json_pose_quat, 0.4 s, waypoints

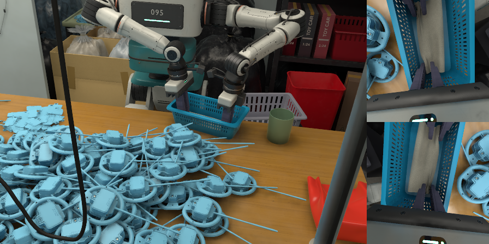R 387 158 20, 0 17 -99, 96 -28 -5, 15. L 432 307 19, -8 -6 -100, -95 29 5, 17. Camera 1611 334 749, -85 -13 -52, -17 99 3
{"right": {"position": [0.387, 0.158, 0.020], "rotation": [0.070, -0.799, -0.595, -0.050], "gripper": 0.015}, "left": {"position": [0.432, 0.307, 0.019], "rotation": [0.050, 0.594, -0.803, 0.004], "gripper": 0.017}}

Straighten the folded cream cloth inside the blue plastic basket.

{"right": {"position": [0.385, 0.159, 0.016], "rotation": [0.066, -0.800, -0.595, -0.048], "gripper": 0.004}, "left": {"position": [0.427, 0.309, 0.015], "rotation": [0.051, 0.594, -0.803, 0.004], "gripper": 0.009}}
